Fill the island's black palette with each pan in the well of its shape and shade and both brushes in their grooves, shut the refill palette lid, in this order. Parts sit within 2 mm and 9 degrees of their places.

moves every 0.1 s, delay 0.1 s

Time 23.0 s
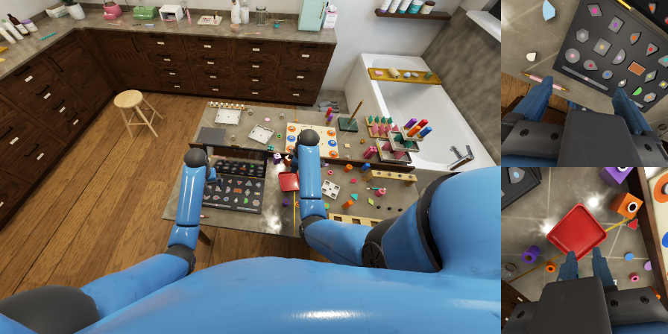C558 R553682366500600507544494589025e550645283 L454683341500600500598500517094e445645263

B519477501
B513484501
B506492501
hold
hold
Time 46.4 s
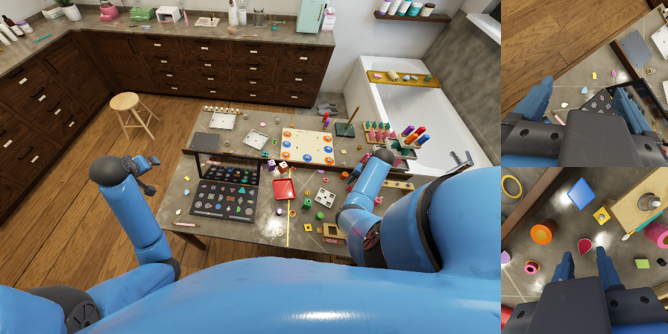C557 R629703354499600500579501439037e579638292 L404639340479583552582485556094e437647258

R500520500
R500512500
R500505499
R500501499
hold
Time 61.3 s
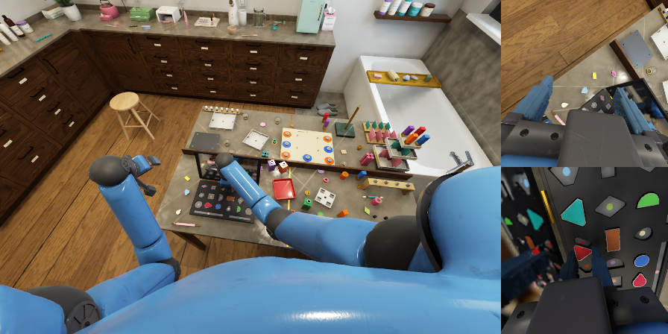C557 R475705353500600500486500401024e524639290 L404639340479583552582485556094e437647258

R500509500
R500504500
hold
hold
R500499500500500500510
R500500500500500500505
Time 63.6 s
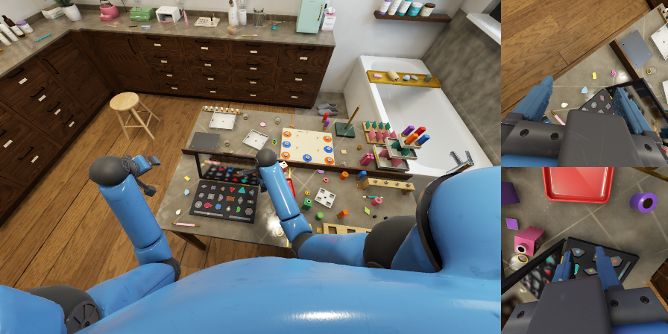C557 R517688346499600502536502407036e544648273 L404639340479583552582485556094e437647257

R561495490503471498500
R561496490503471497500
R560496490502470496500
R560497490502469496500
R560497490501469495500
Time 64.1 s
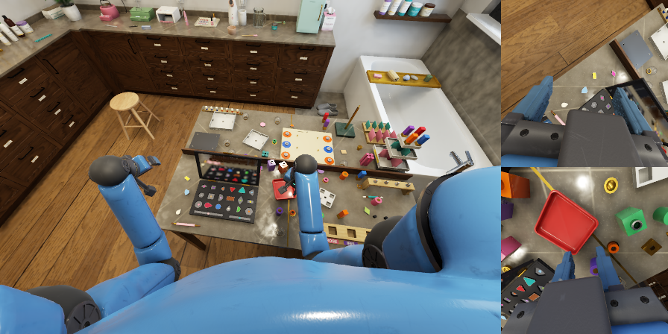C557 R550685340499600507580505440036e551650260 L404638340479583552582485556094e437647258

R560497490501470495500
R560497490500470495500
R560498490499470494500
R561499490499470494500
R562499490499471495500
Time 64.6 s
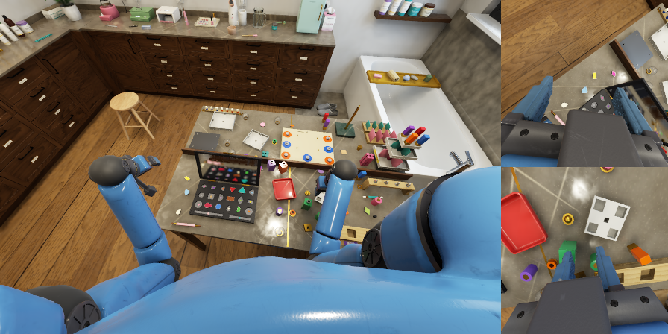C557 R582684334502600509600498493036e551650258 L404639340479583552582485556094e437647258

R562499490498472495500
R562500490496474496500
R562502490496475497500
R563505490495476499500
R563509490494479501500
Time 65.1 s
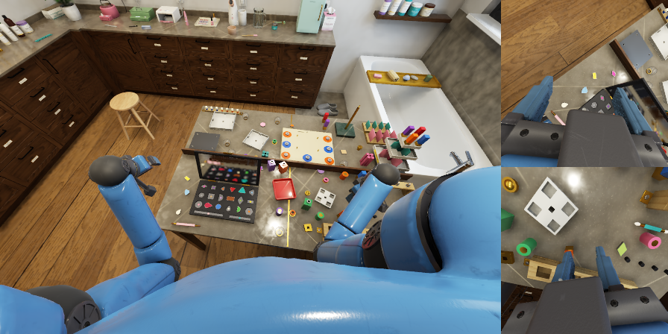C557 R616684329504600506590494542036e560648267 L404639340479583552582485556094e437647258

R558517490495482502500
R550526491497485502500
R533538494499490501500
R515545497500495499500
R504540499
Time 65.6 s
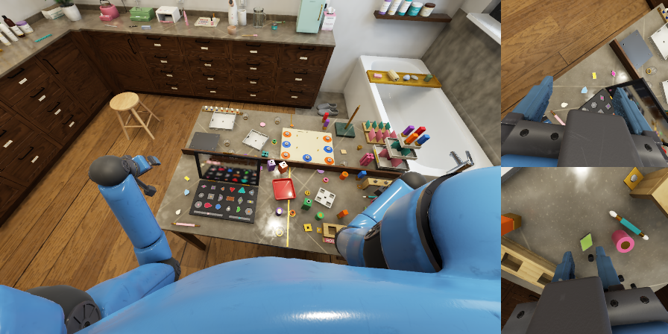C557 R640698324499600500576501565036e576644276 L404638340479583552582485556094e436647258

R500530500
R500520500
R500512500500500500500
R501506500
hold
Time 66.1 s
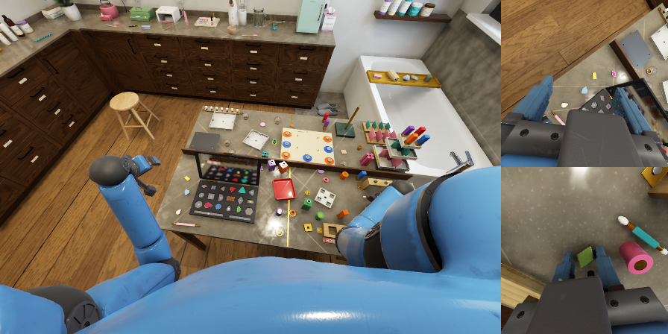C557 R641711324500600500575500566036e577643276 L404639340479583552582485556094e437647258

hold
hold
R499499500500500500484
hold
hold
hold
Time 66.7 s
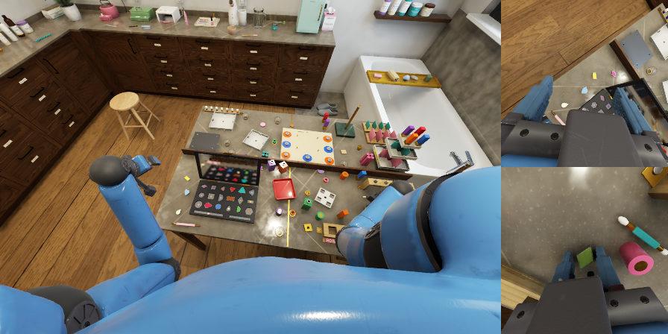C557 R641711324500600500575500566034e577643277 L404639340479583552582485556094e437647258

hold
hold
R500500499500500500496
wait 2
R500500500
hold
R500498500
R500487501
R500473501
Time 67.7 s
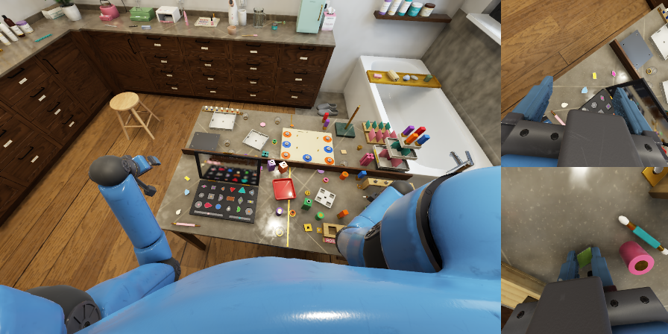C557 R641711324500600500575500566023e577643276 L404639340479583552582485556094e437647258

R499456501
R495445502500500500500
R482450503501501498500
R468464504503501497500
R451478504504502497500
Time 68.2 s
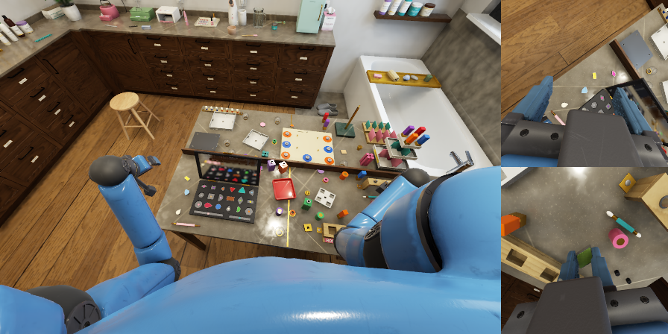C557 R637688325502600501576498565023e575644276 L404638340479583552582485556094e437647258

R439489505505503497500
R435496505504503498500
R434499505504503500500
R434501505503504502500
R434502505502504503500
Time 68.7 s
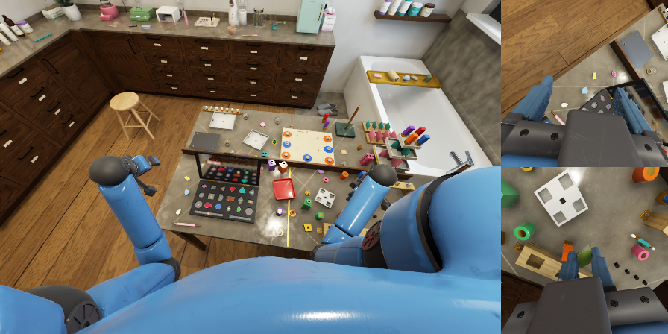C557 R606681328508599509579489561023e556649263 L404639340479583552582485556094e437647258

R434503505501504504500
R434503505501504504500
R434503505500505504500
R434503505500505504500
R434504505499504505500
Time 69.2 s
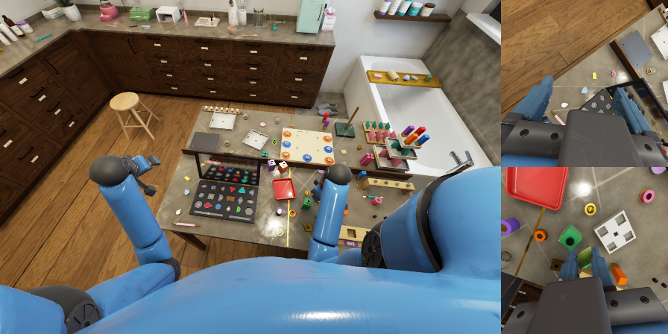C557 R570682332504599510584491554023e550649252 L404639340479583552582485556094e437647258

R434504505499504505500
R434504505499505504500
R434505505498505503500
R433506506497504502500
R434507505497503502500
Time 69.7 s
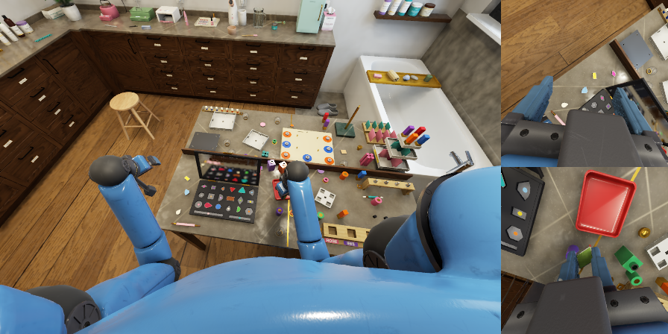C557 R534684335499600508589497546023e551650255 L404638340479583552582485556094e437647258

R434509505496503501500
R436512505495504500500
R440519505496503500500
R447525504497502500500
R462525502499502500500
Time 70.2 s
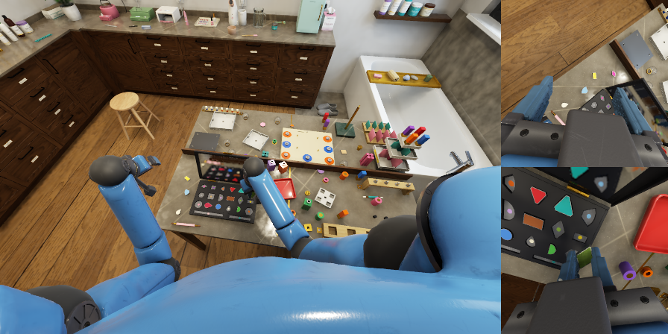C557 R500691338500600501591500541023e542648271 L404639340479583552582485556094e437647258

R476520501
R488511501
hold
hold
hold
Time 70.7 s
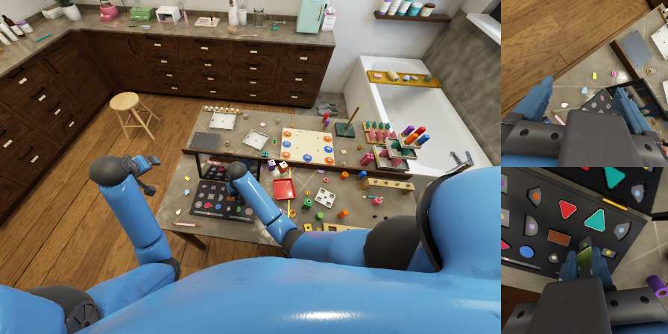C557 R488699339500600500592500539023e536646275 L404639340479583552582485556094e437647258

R501506499
R501512499
R501517499
R501519499
R500515499
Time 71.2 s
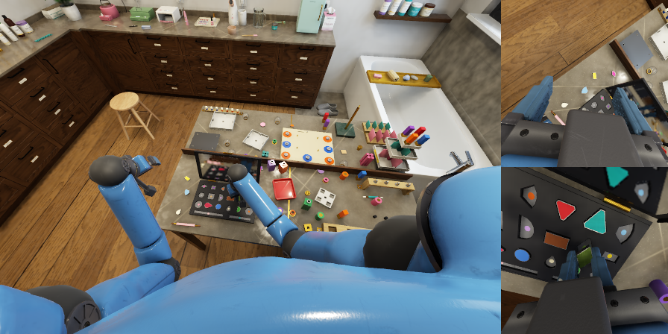C557 R488704339500600500592500539023e537647275 L404639340479583552582485556094e437647258

R500509500
R500504500
hold
R500500500
hold
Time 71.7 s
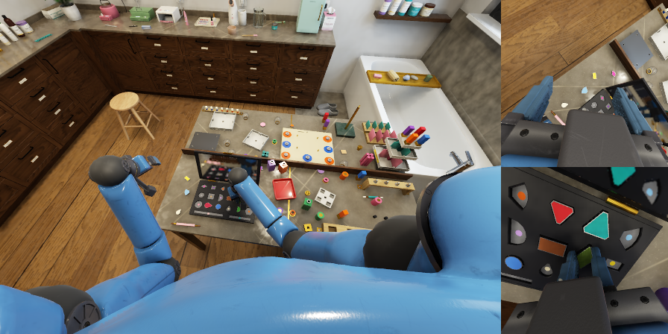C557 R488709339500600501592500539023e537647275 L404639340479583552582485556094e437647258

R500500500500501500510
R500500500500501500505
hold
hold
hold
hold
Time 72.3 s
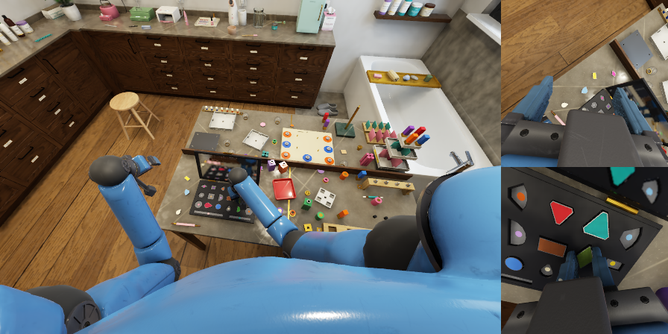C557 R488709339500600500592500538028e537647275 L404639340479583552582485556094e437647258

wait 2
R500487500
R501473500500498500500
R504459503500489500500
R508449506501479500506
R513449512505471502500
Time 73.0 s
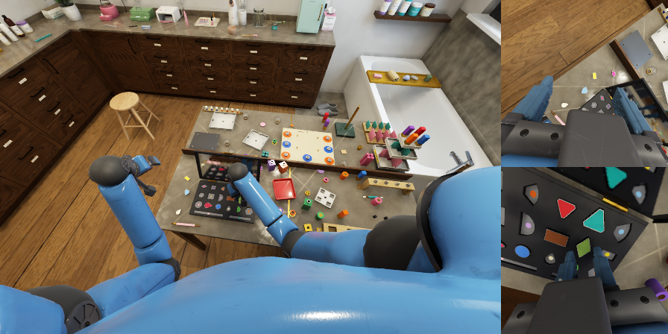C557 R489698339500600501589500545028e537647275 L404639340479583552582485556094e437647258

R519455516510466504500
R523460518513464503500
R523462519515463501500
R523465520515462498500
R522468522515462494500
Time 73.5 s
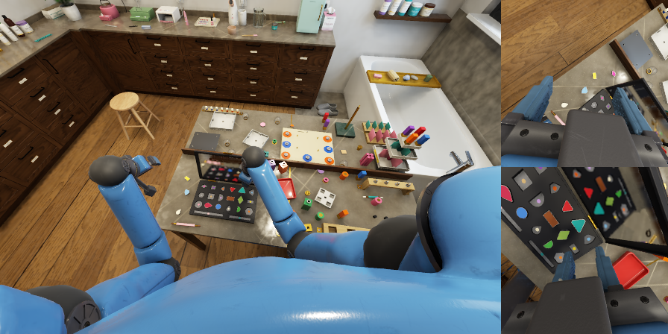C557 R499673348490598517546489588034e541647274 L404639340479583552582485556094e437647258

R521470525515462491500
R521474527513462489500
R522480529511462487500
R521486532508463486500
R518498535503464484500
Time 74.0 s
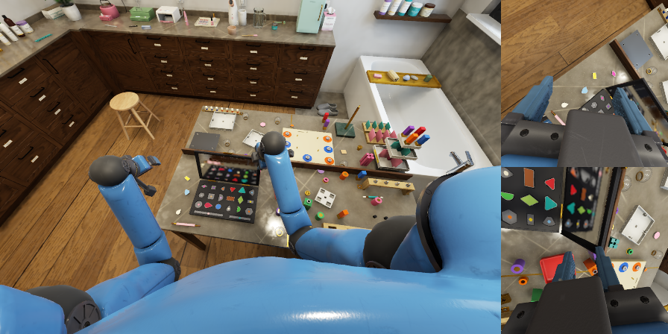C557 R512658362487594533473465590034e542646279 L404639340479583552582485556094e437647258

R514511536498464484500
R510522534493464485500
R506529532490464486500
R503534528487466489500
R500538524487468492500
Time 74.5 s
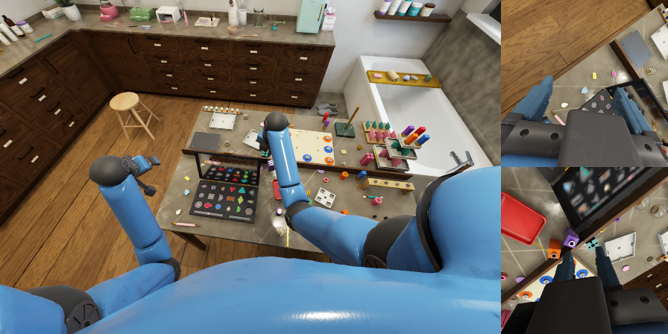C557 R519665380495598519415486550034e540639298 L404639340479583552582485556094e437647257

R495541515489471494500
R490541506493475496500
R489534500497483499500
R491525497499491500500
R494514496500496500500
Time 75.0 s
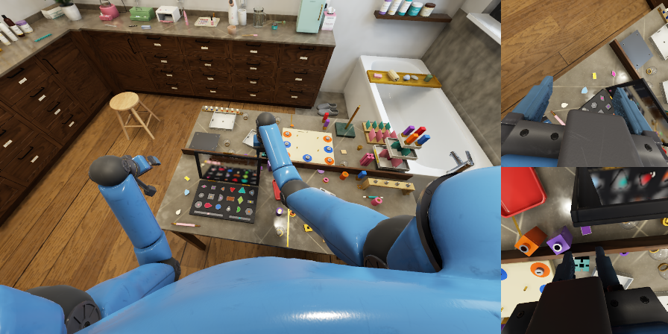C558 R516686388500600499400500505034e536630310 L404639340479583552582485556094e437647257

R498504498
hold
hold
R500504500
R500508500
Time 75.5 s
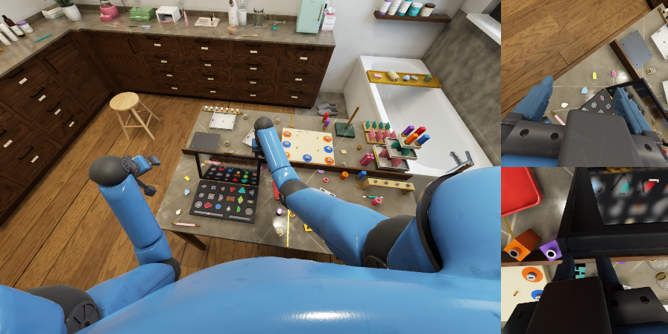C557 R515690387500600499400500501034e536631310 L404639340479583552582485556094e437647258

R501512500
R501516501
R501519501
R501519500
R501520500
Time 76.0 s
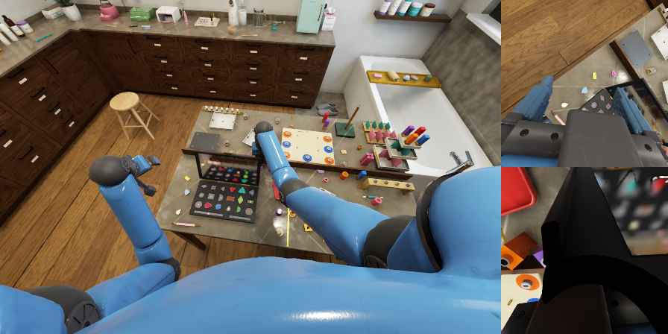C557 R515697388500600499400500501034e536630311 L404639340479583552582485556094e437647258

R500520500
R500519500
R500517500
R500514500
R500510500
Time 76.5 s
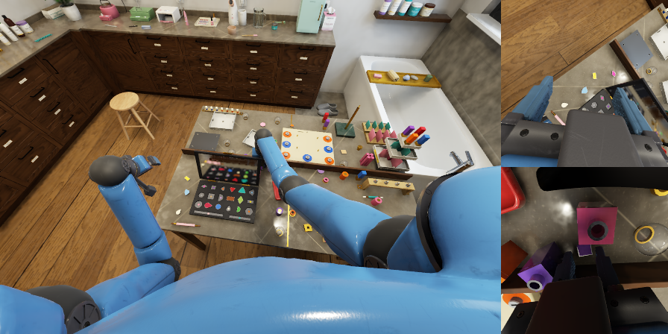C557 R515708387500600499400500501034e535628314 L404639340479583552582485556094e437647258

hold
hold
R500500499
hold
R500500499500500500484
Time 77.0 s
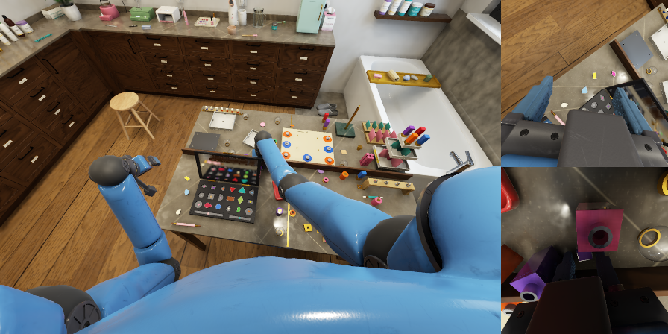C557 R515711388500600499400500501034e535627315 L404639340479583552582485556094e437647258

hold
R500499500
hold
hold
hold
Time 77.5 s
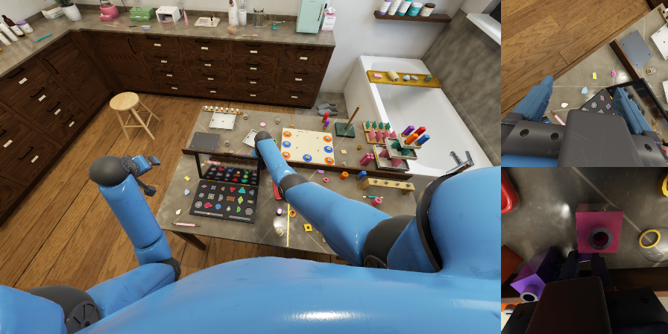C557 R515711387500600499400500501022e535627314 L404639340479583552582485556094e437647258

R500500500500500500496
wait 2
R500486500
R500471500500502500500
R500455500500512500500
R498444499500523500500
R492441499500531500500
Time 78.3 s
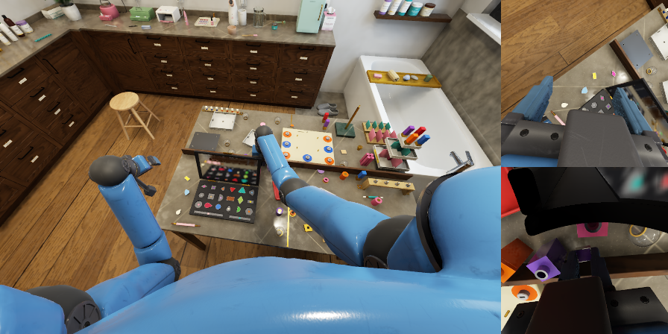C557 R515699388500600500400500509022e536630311 L404639340479583552582485556094e437647257

R486445498499536500500
R480449499501539501500
R476454499503540502500
R473459497506540505500
R472463493509540508500
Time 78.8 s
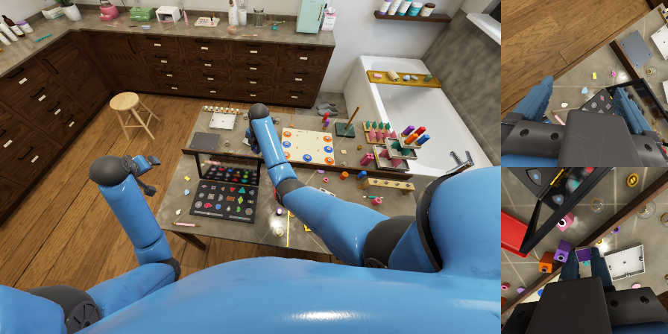C557 R507670387499600503428497570022e532629311 L404639340479583552582485556094e437647257

R471470485509541511500
R469477478507541513500
R469485472503540514500
R470494469500541514500
R470504468495541512500
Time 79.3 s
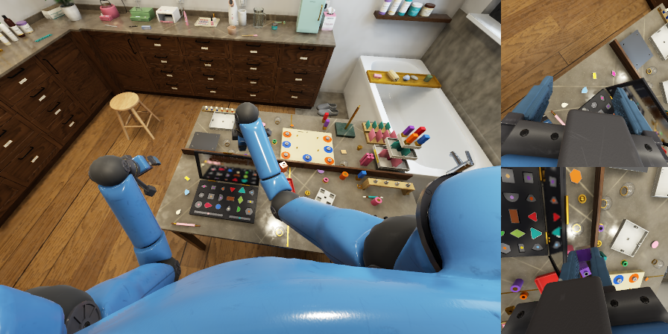C557 R490655378489597522500478597022e528635301 L404639340479583552582485556094e437647258

R471512469491540511500
R472521473488541507500
R473528478486541503500
R474534483485540499500
R476538487485539497500
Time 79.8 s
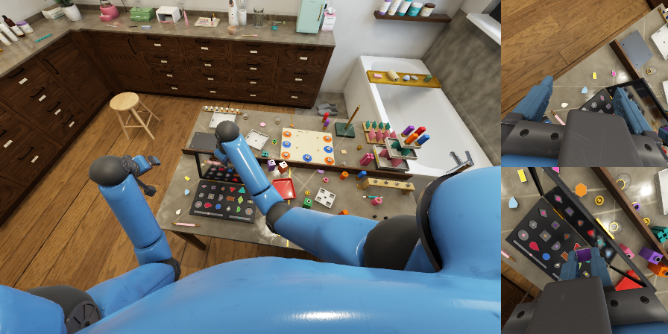C557 R474663363490598515571496570022e523637294 L404638340479583552582485556094e437647258

R476542489489538497500
R475545490493537497500
R474547491497535498500
R473545493499530500500
R478536495500520501500
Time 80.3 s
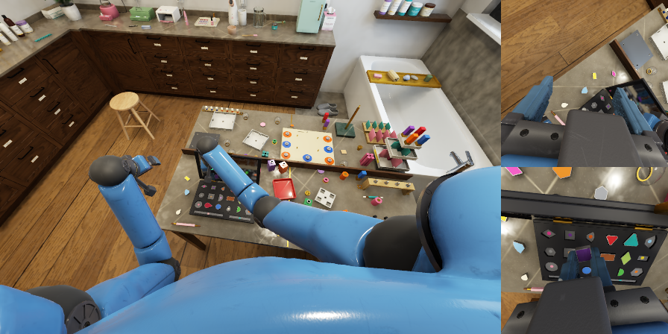C557 R460688356501600500600499506022e514631297 L404639340479583552582485556094e437647257

R484524498501511501500
R492511500501505501500
R498502501
hold
hold
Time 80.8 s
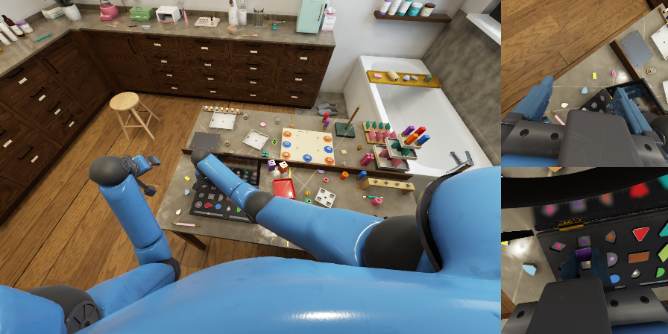C557 R453699355500600500599500485022e509627299 L404639340479583552582485556094e437647257

hold
hold
R500506499
R500512499
R500516500
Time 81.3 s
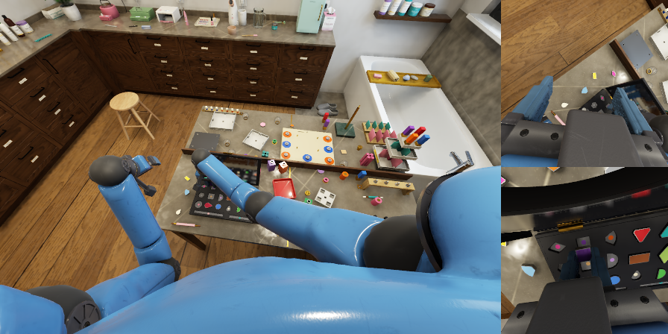C557 R453701355500600500599500485022e509627299 L404639340479583552582485556094e437647258

R500518500
R500515500
R499509500
R500504500
hold
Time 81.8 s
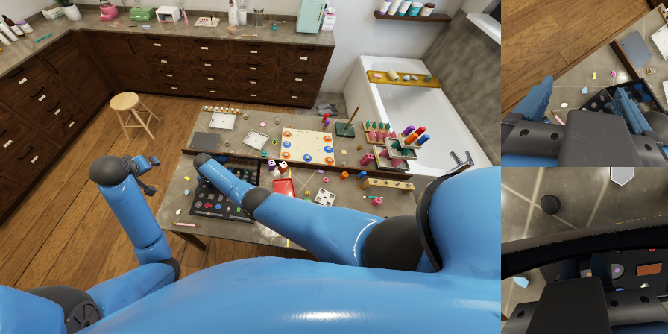C557 R453708355500600500599500485022e506624301 L404639340479583552582485556094e437647257

hold
hold
R500500500500500500510
R500500500500500500505
hold
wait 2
